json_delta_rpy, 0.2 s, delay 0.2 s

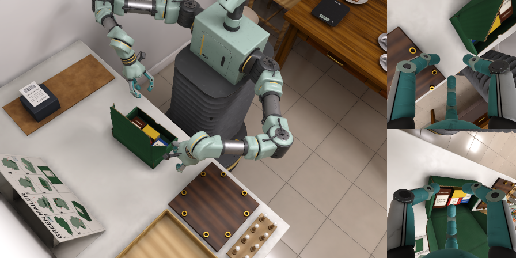R 408 -126 163, -4 42 -91, 16 90 41, 46, tips 0 -32 147, 26 15 147, -26 15 147. L 525 217 192, -6 -32 -94, 0 -95 32, 47, tips 0 31 146, 27 -16 147, -27 -16 147. Base. Camera 1044 561 1489, -43 -26 -86, -68 73 11

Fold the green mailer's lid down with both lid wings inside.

{"right": {"position": {"x": 24.3, "y": -30.8, "z": 7.1}, "rotation": {"roll": 1.6, "pitch": -2.9, "yaw": 6.2}, "grip": 0.33}, "left": {"position": {"x": 8.1, "y": -6.2, "z": 0.1}, "rotation": {"roll": -2.0, "pitch": 1.5, "yaw": 4.1}}}
